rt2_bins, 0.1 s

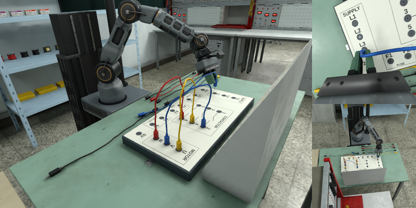R 542 227 93, 49 -9 -87, -19 -98 0, 12. Base. Camera 906 -589 431, -59 66 -46, 76 64 -5

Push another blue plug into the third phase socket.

0 128 128 128 128 128 128 255 128 128 128
